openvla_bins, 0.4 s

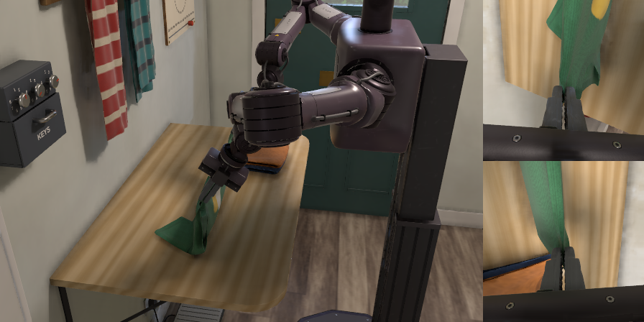R -18 -96 1589, -50 71 49, -84 -52 -11, 3. L -90 88 1245, -51 71 49, 84 53 11, 3. Base. Camera 861, 0 -88 -47

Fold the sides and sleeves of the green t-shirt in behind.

158 153 135 126 130 124 0 158 153 135 126 130 124 4 128 128 128
